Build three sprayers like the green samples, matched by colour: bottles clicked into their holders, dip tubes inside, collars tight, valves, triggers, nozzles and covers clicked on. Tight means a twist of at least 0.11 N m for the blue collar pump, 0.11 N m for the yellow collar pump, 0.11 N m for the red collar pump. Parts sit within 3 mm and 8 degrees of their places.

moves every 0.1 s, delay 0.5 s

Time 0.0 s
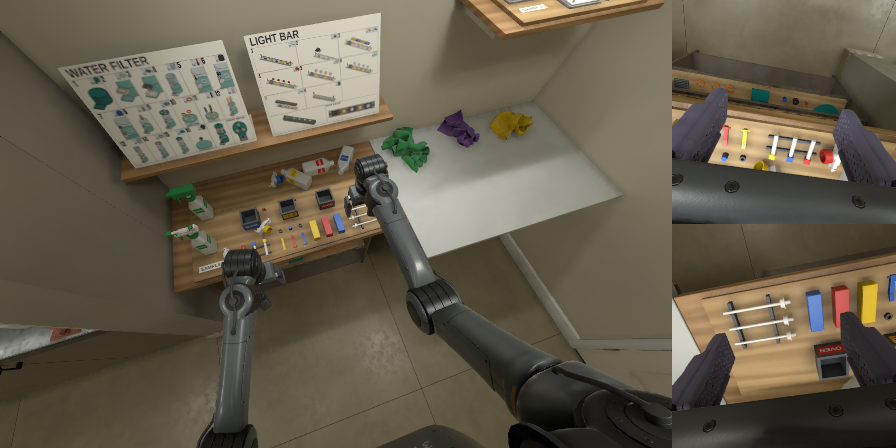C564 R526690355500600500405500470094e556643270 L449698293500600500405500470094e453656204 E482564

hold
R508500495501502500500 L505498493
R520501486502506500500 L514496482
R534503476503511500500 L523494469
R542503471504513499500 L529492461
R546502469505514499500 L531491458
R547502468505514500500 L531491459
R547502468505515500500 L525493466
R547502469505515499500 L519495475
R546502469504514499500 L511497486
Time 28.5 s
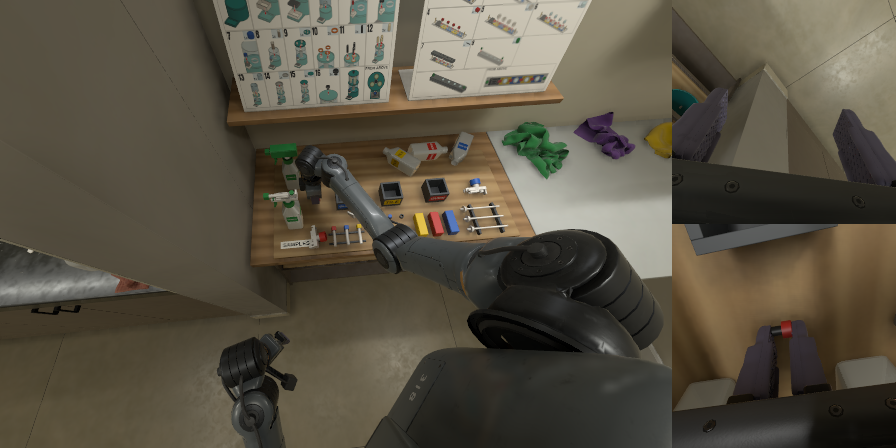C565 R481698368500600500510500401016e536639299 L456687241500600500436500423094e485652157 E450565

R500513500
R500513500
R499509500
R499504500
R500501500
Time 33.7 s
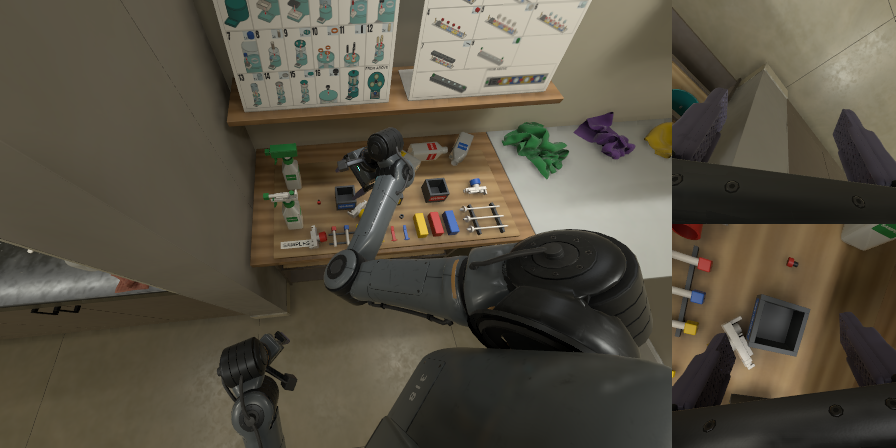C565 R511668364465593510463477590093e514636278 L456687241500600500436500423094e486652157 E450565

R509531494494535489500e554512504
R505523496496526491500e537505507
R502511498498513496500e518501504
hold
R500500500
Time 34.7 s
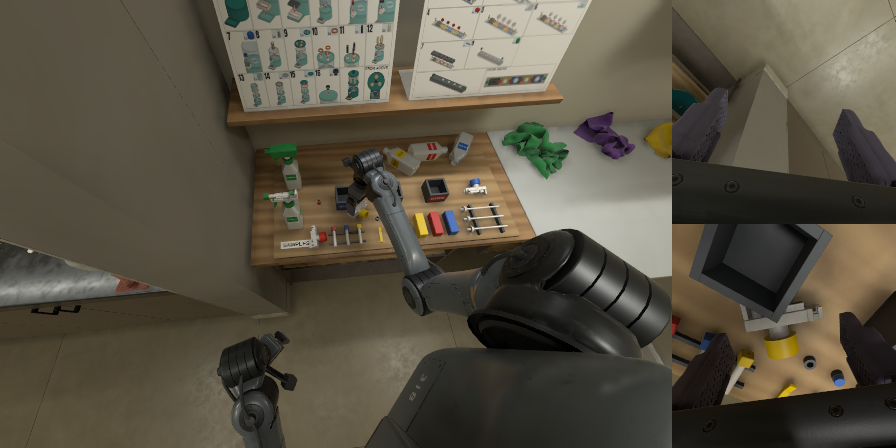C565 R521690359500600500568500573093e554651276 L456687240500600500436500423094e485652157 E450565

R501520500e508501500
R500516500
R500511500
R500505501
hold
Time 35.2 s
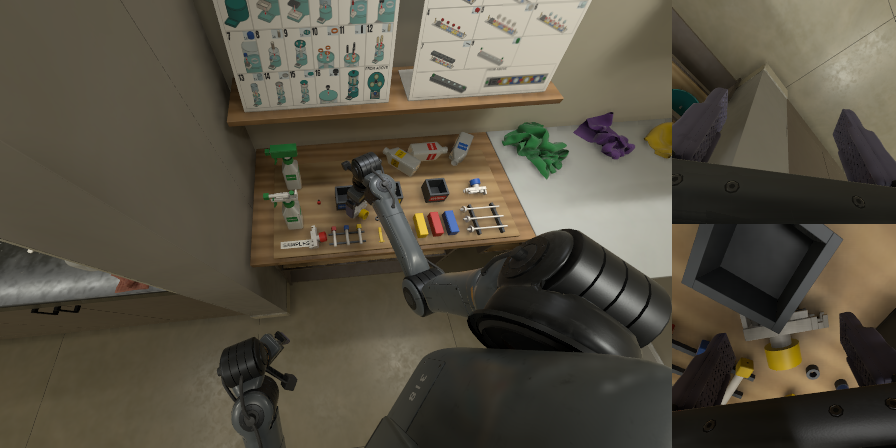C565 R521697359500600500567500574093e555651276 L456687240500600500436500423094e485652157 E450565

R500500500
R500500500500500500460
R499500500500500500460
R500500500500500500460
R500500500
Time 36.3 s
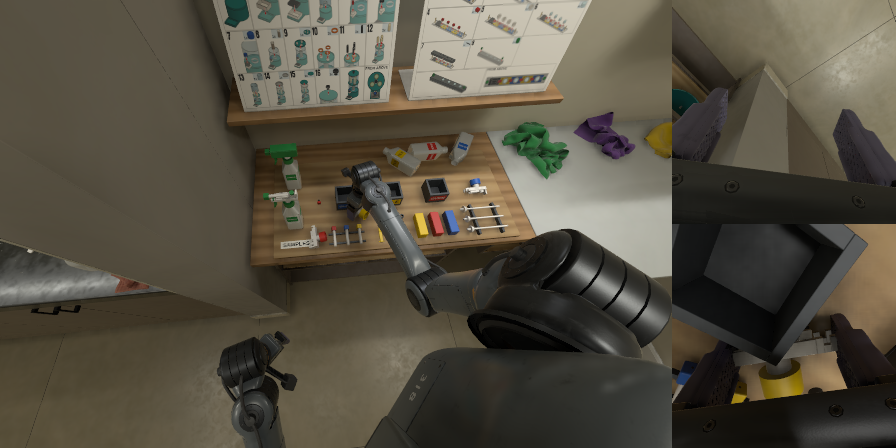C565 R521703359500600500567500574078e556651276 L457687241500600500436500423094e485652157 E450565

hold
R500489500
R500479499
R500475500500499500500
R502476498500496500500
R506484495500483500500
R512496493500469500500
R514505501500461500500
R512510512500458499500
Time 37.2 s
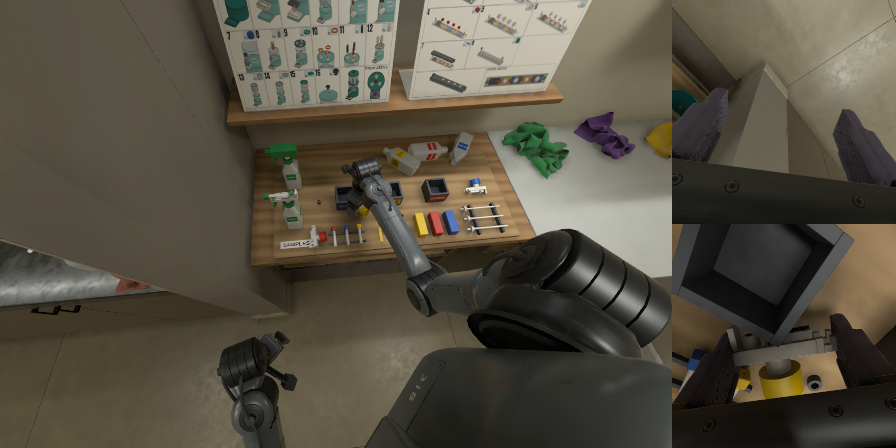C565 R521696359500600500567500574078e557651277 L456687241500600500436500423094e485652157 E450565

R507512517500464499500
R502512515500473500500
R500508507500485500500
hold
hold
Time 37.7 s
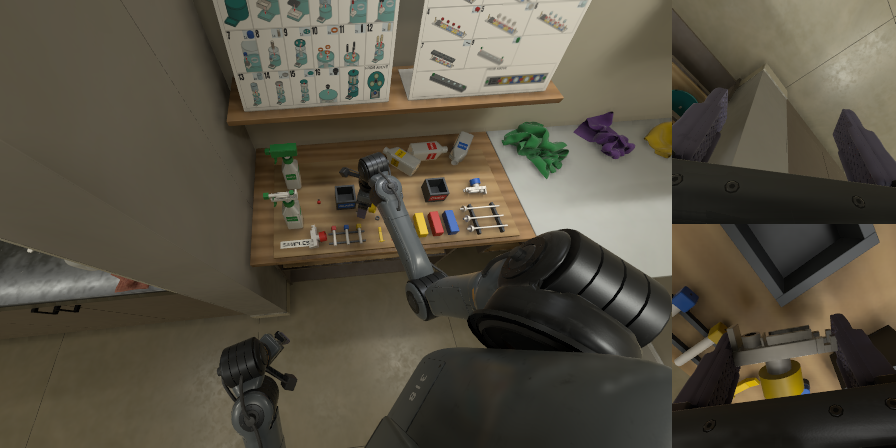C565 R526694360500600500516500599078e555651275 L457687240500600500436500423094e485652157 E450565

hold
R500507500
R500514500
R500514500
R500509500
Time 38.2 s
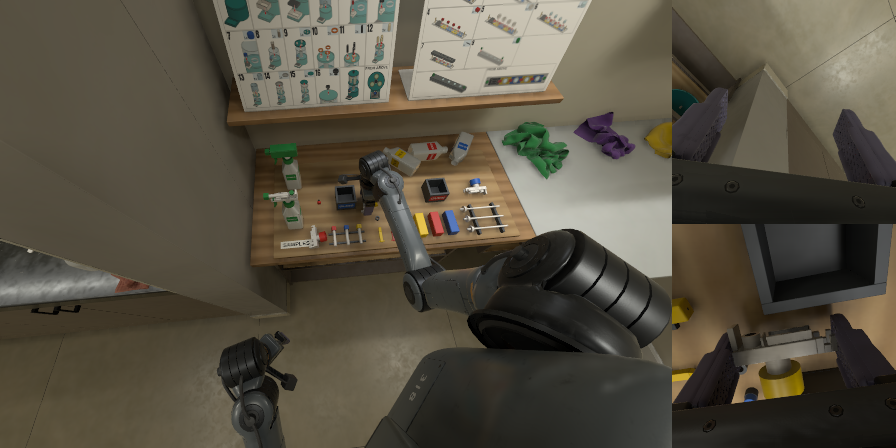C565 R527697364500600500490500599078e555650278 L456687240500600500436500423094e485652157 E450565

R500504500
hold
hold
R500500500500500500511
hold
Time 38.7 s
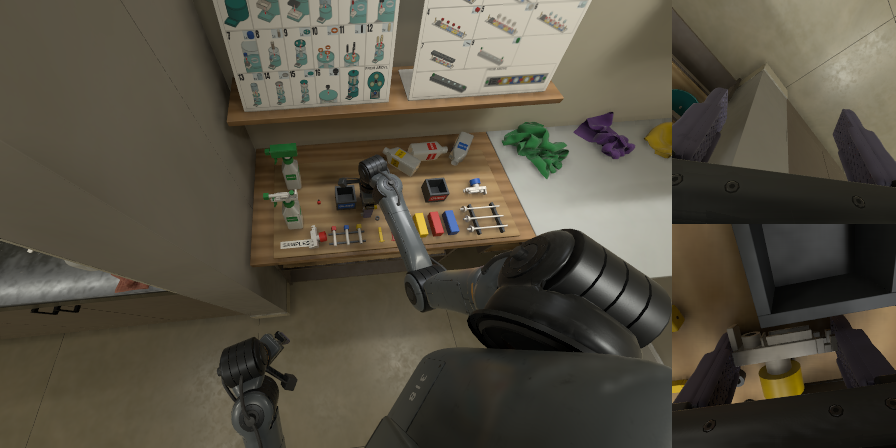C565 R527703364500600500490500600078e556651278 L456687241500600500436500423094e485652157 E450565

hold
hold
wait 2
R500487500
R500474501500500501460
R500471507504500506460
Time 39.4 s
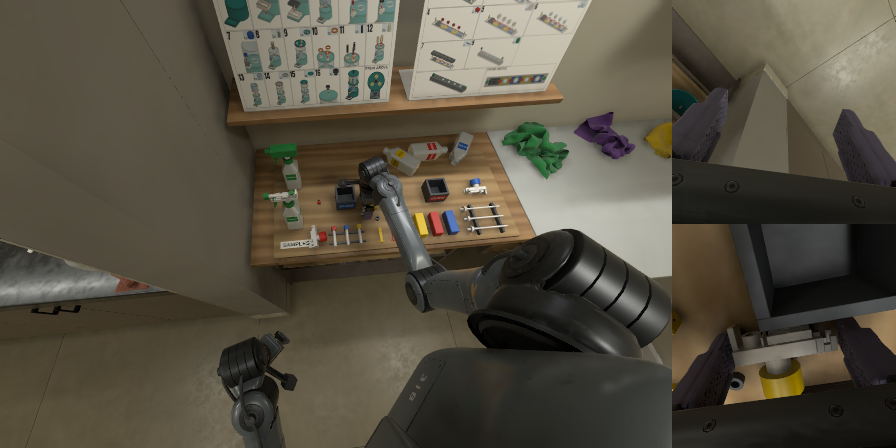C565 R527703364500600500490500600089e556651278 L456687241500600500436500423094e485652157 E450565

R502474513508500512460
R504478519511499518460
R504479526515498522466
R504479530517493522500
R504480531518486521500
R504485532517479519500
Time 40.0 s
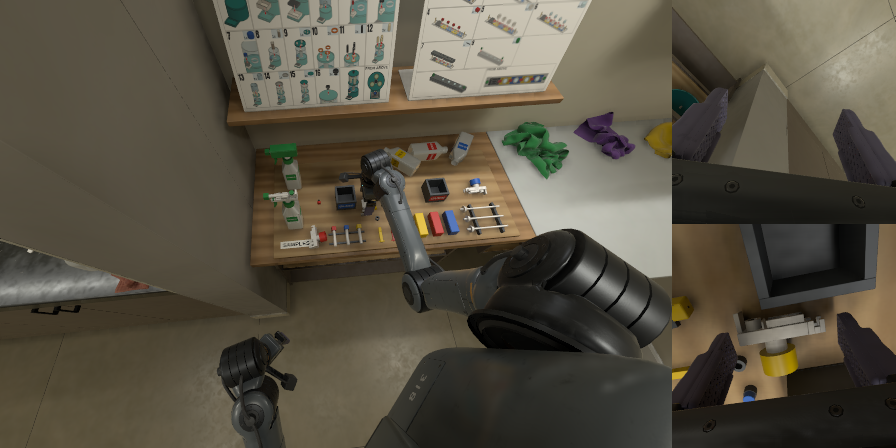C565 R527693366494600505490495599075e550650276 L456687241500600500436500423094e485652157 E450565

R503493532516473516500
R507506534514470507500
R514520534512469498500
R522529524505470489500
R527531514498472483500
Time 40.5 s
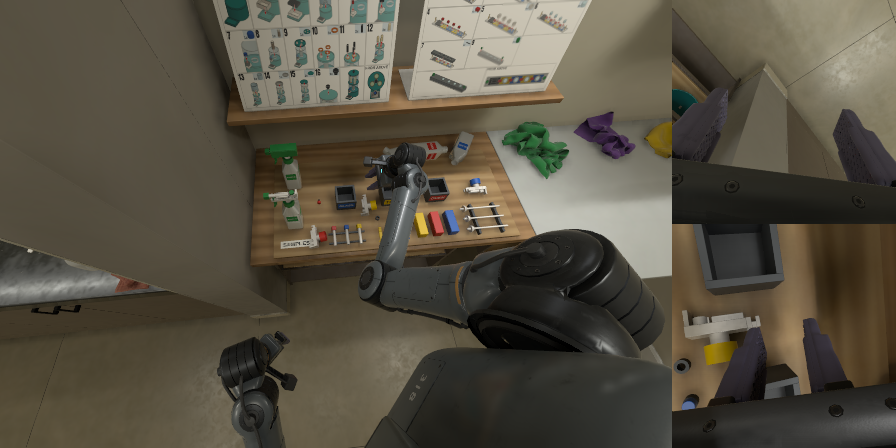C565 R529682380453584526484462591034e518635288 L456687240500600500436500423094e485652157 E450565

R530527501491474481500
R533519491486476482500
R535509485482481483500
R534501482481485485500
R530496483482490487500
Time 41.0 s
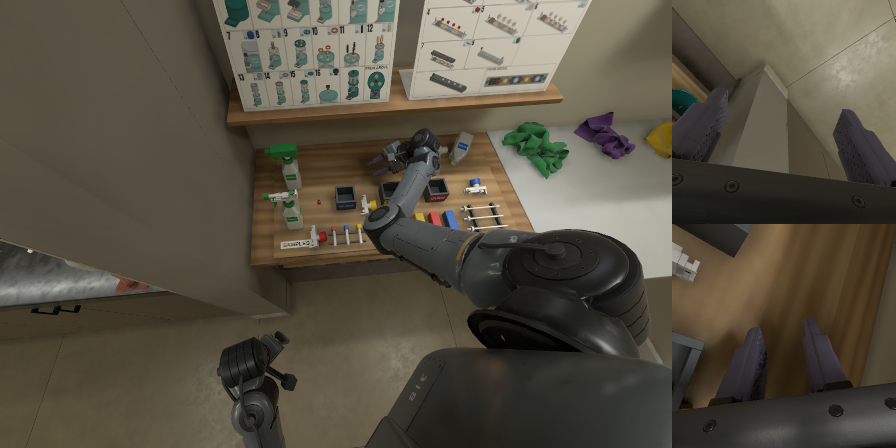C565 R536690396441580508440449561034e541632312 L457687241500600500436500423094e486652157 E450565

R524493485485495489500
R514494491491498493500
R504498497496499497500
hold
hold
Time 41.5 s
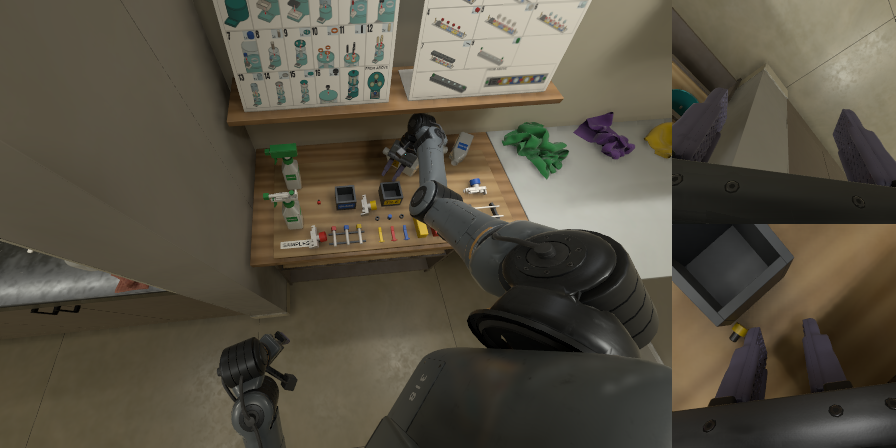C565 R553696391471589465410487541034e562624325 L457687241500600500436500423094e486652157 E450565

R501506501507500497500
R501512501514500494500
R500515499516499494500
R500514500516500494500
R501511502516500493500
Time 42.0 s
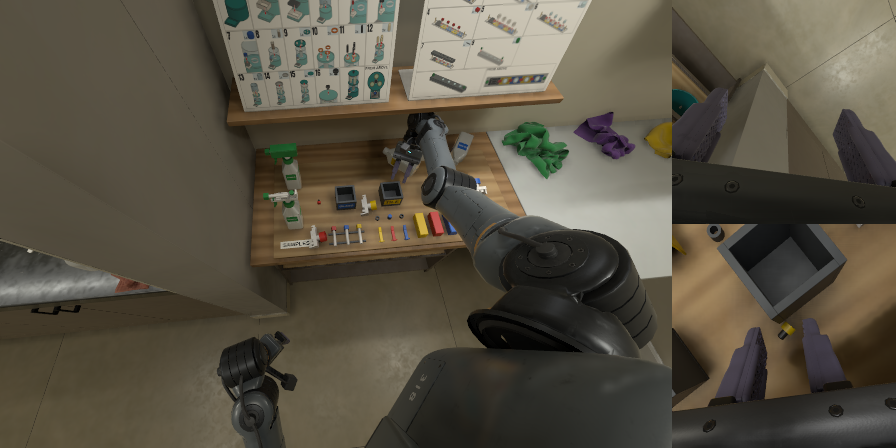C565 R559694387481586453408500539034e564621328 L456687241500600500436500423094e485652157 E450565

R501509501516500493500
R500508500516500494500
R500506500515500494500
R500503501509500496500
R500501501
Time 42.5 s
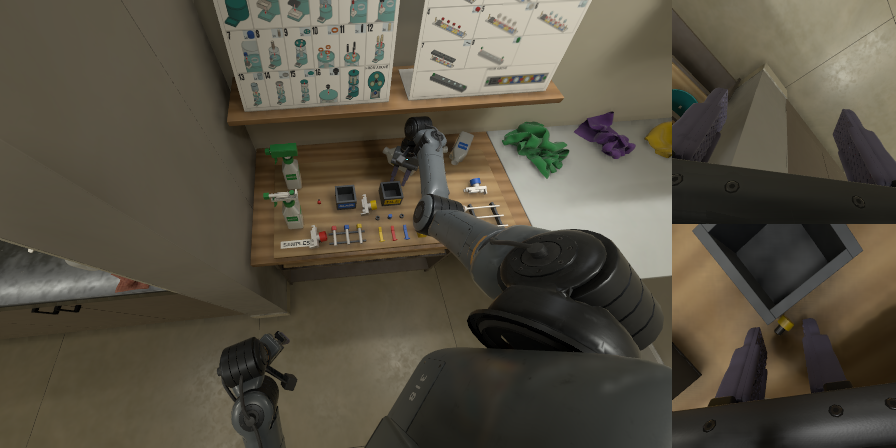C565 R559700388490597477408500539034e560636312 L457687241500600500436500423094e486652157 E450565

hold
R500500501500500501466
hold
hold
hold
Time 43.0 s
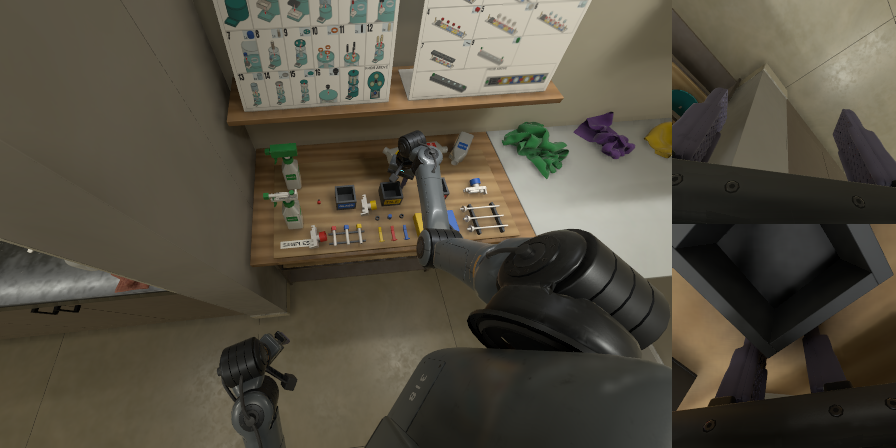C565 R559703388500600500408500538034e563643300 L457687240500600500436500423094e485652157 E450565

hold
R500500499
hold
R500500500
hold
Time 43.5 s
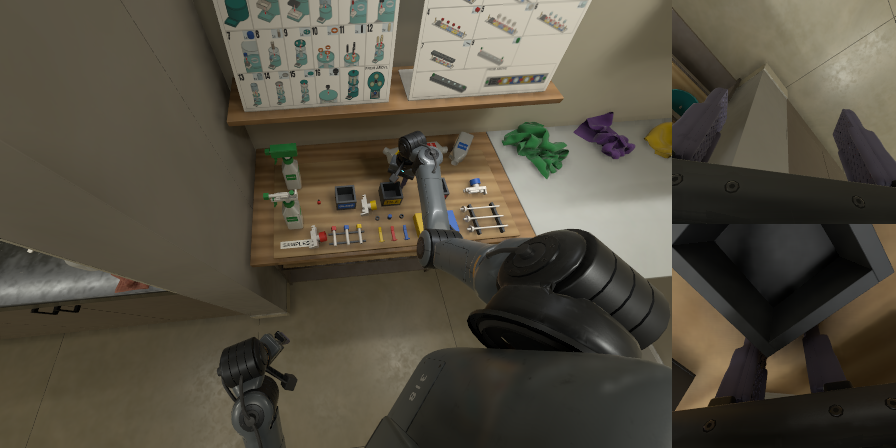C565 R559703388500600500408499538021e563643300 L456687241500600500436500423094e485652157 E450565

hold
R499489500
R497478501502500500500
R486478506508500503500
R474482510515500506500
R463482510520500508500
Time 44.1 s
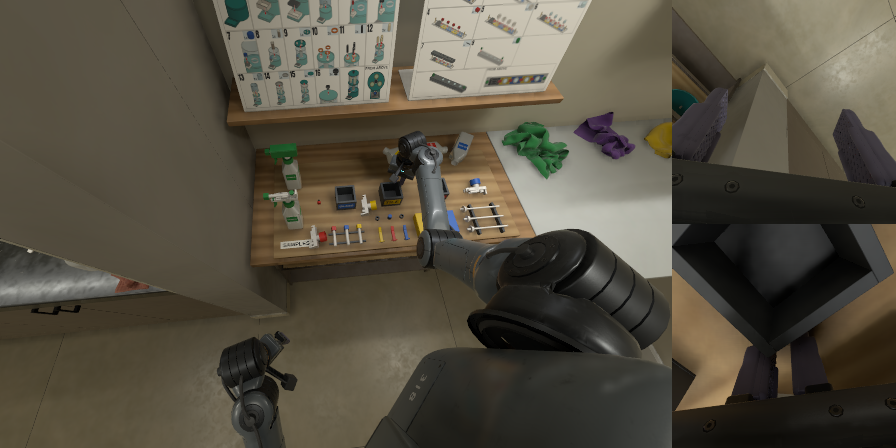C565 R559703388500600500408499538017e563643300 L456687241500600500436500423094e485652157 E450565

R456481507524500509500e500512469
R451479499527498509500e514514459
R448477489528494507500e530512454
R449478478527486501500
R451482468525478493500
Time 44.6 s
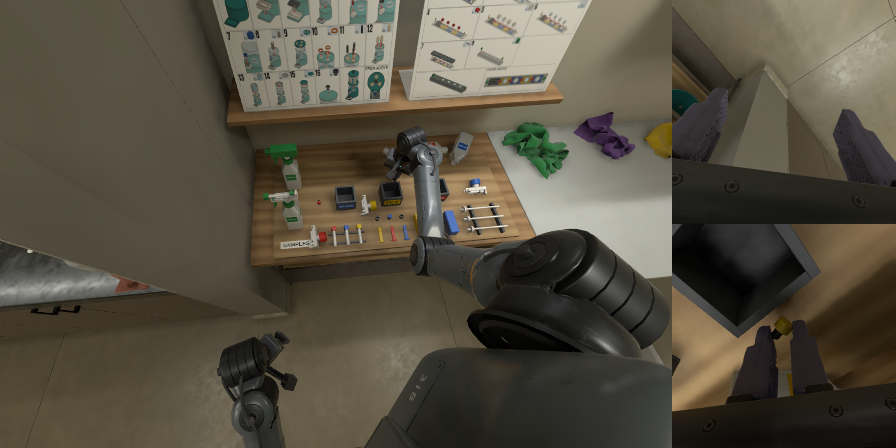C565 R549692392492598521408485537017e558646293 L456687240500600500436500423094e485652157 E450565

R456487460521474487500
R460492453517473483500
R462497449511473479500
R466503448506473475500
R469510452500472473500
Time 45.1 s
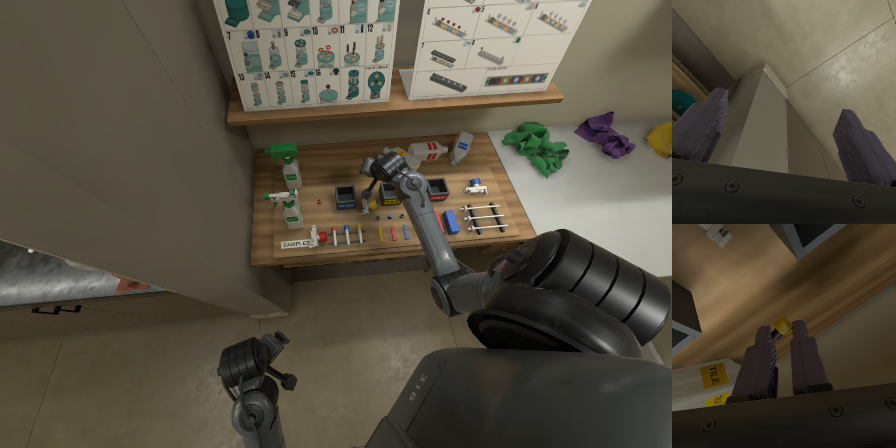C565 R521680384478576561405469505017e579650274 L456687240500600500436500423094e486652157 E450565

R472515458494471472500
R477517471489475475500
R482518482486480480500
R485519491482484484500
R487523500477491486500
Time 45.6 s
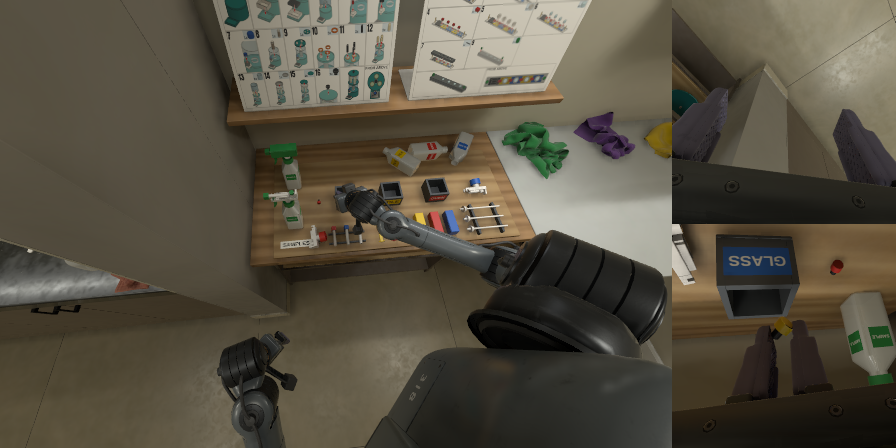C565 R502680357476575561412510453017e599639290 L457687241500600500436500423094e485652157 E450565

R487525506474496488500
R488521510476498490500
R492516512481499492500
R496508508490500496500
hold
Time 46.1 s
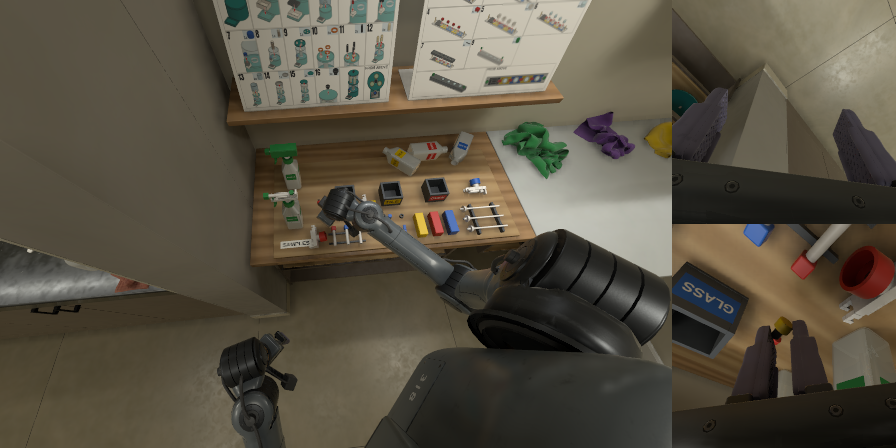C565 R492690349489595528441517421017e565651275 L457687240500600500436500423094e485652157 E450565

R501501499
hold
hold
hold
hold
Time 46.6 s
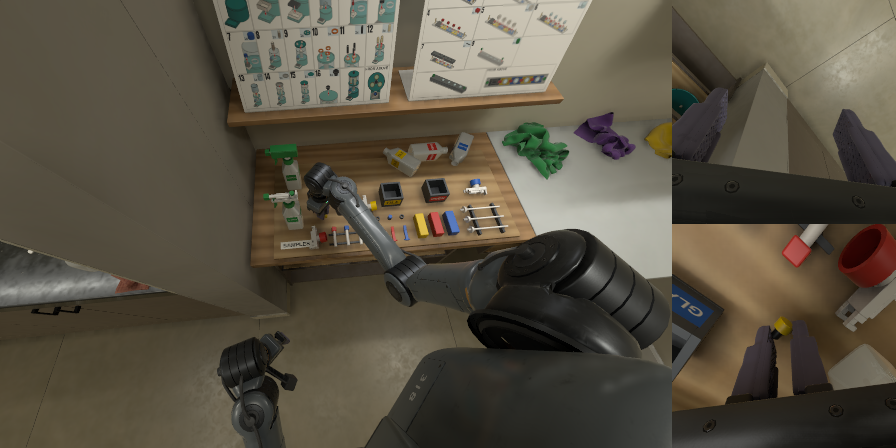C565 R488697352500600500444500417017e543648282 L456687241500600500436500423094e486652157 E450565

R500499501
hold
hold
hold
R500508500
R500514500
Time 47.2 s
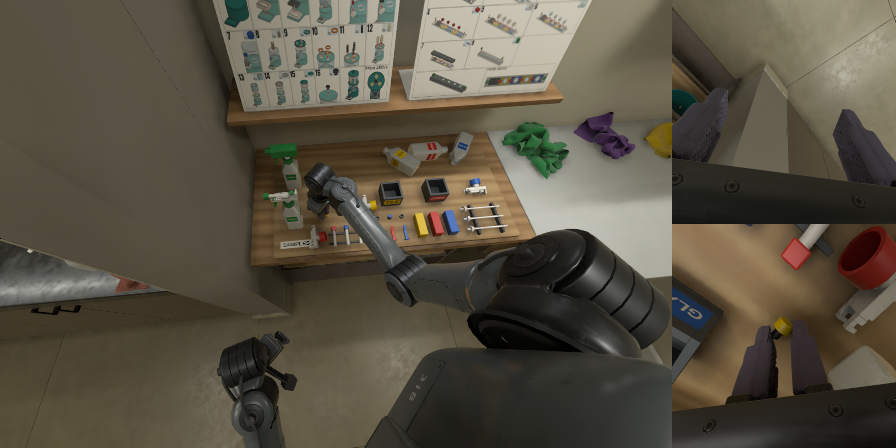C565 R488698352500600501444500417017e543648282 L456687240500600500436500423094e485652157 E450565

R501513500
R500509499499500500500
R500505499
R499501500500500500500
hold
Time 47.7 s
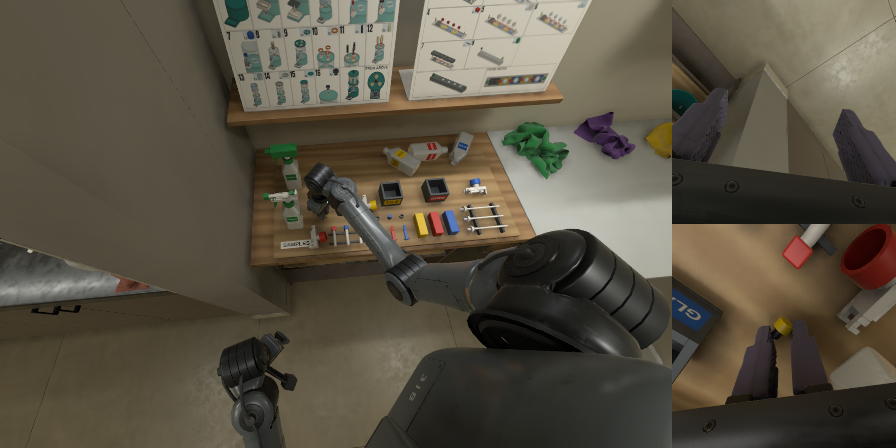C565 R488701353500600501444500417017e544648283 L456687241500600500436500423094e485652157 E450565

R500500500
hold
hold
hold
R500501499
hold
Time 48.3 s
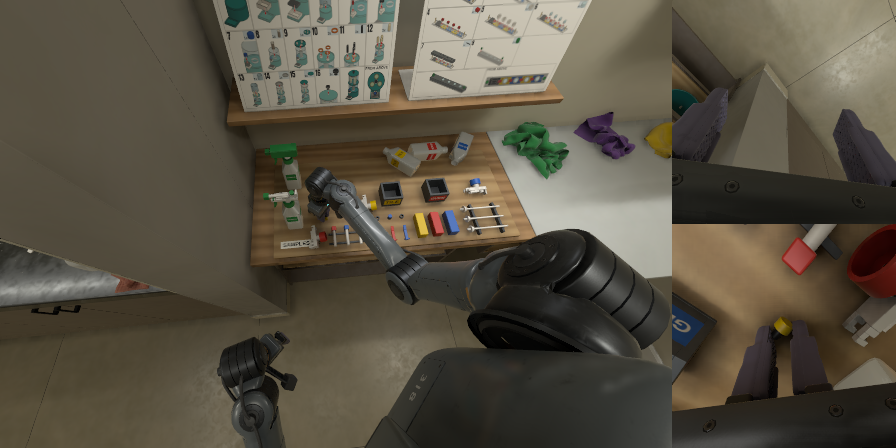C565 R488703352500600500444500417017e544648283 L456687241500600500436500423094e485652157 E450565

hold
hold
R500500500500500500512
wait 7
R499488501500500501500
R497476504501500505515
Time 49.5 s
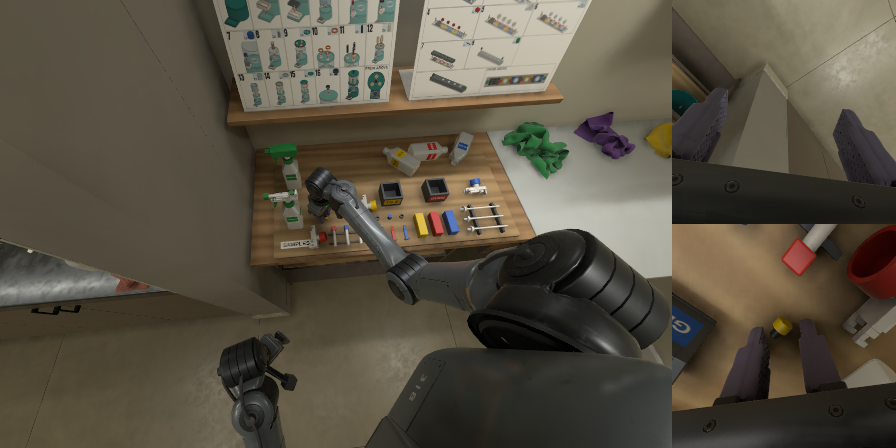C565 R488703352500600500444500417029e545648283 L456687241500600500436500423094e485652157 E450565

R492475517504500515500
R490480531508501524500
R495481544513502526500
R504480553516503523500
R516483557517504516500
R525489556516505508500
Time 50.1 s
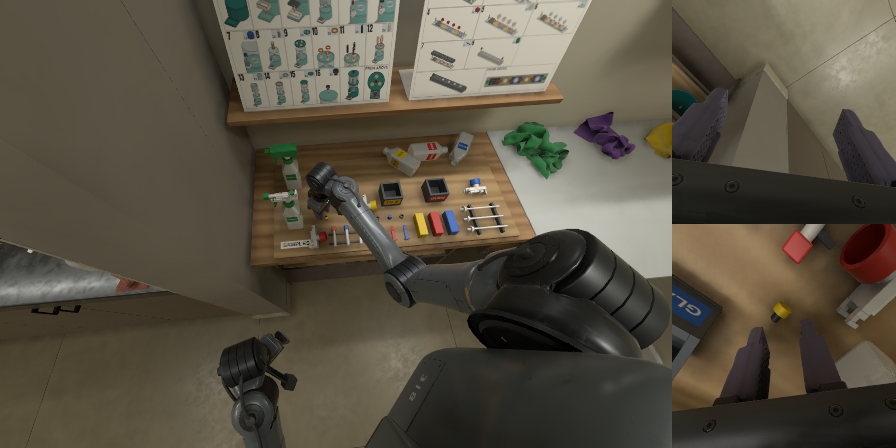C565 R486695356489599503444496417029e541648280 L456687240500600500436500423094e485652157 E450565

R535496552514505498500
R541502548512506490500
R547506545510507484500
R551507541508508479500
R554506536507509474500
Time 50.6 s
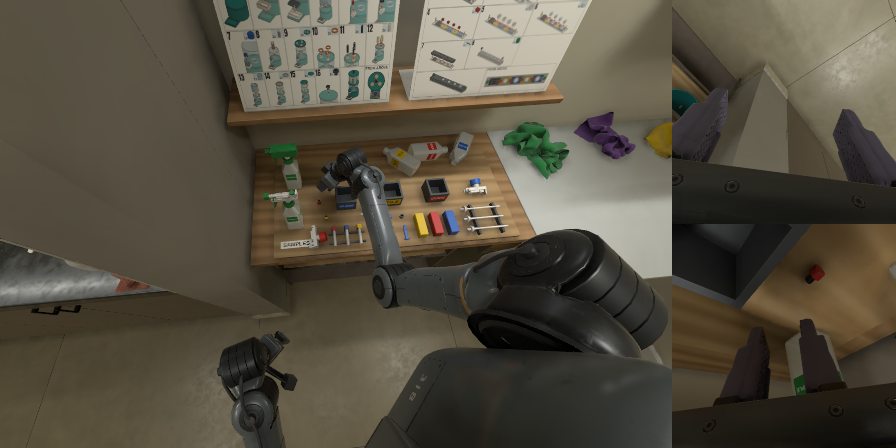C565 R491686383457585530441498419039e537646281 L456687241500600500436500423094e486652157 E450565

R556503532506510471500
R556498528505510469500
R553493524504509470500
R544492517503508475500
R531492511501506482500
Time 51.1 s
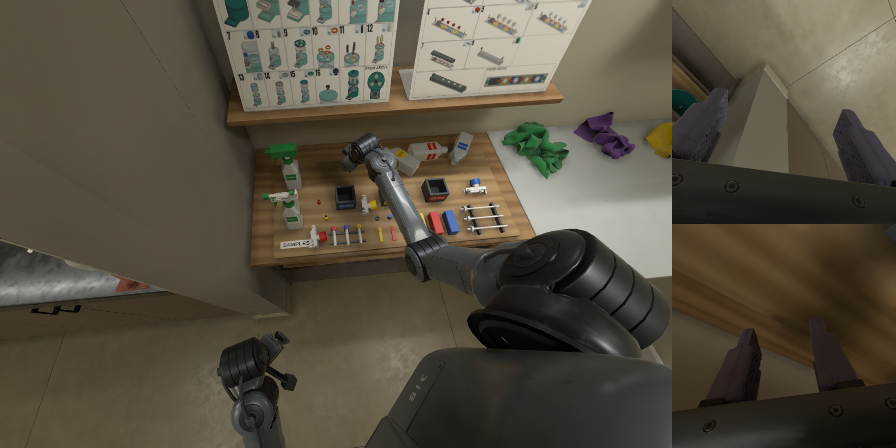C565 R516689407491587549436533430044e562644299 L457687241500600500436500423094e486652157 E450565

R516495505500503490500
hold
hold
R499501499500500500500
hold
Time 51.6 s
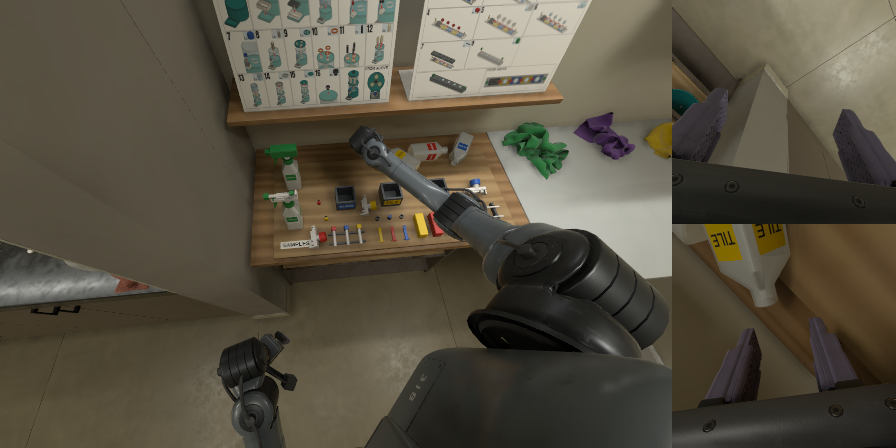C565 R542686418540576552451565442044e574629319 L457687240500600500436500423094e485652157 E450565

hold
R504508505
R509516511
R510518513
R509516512
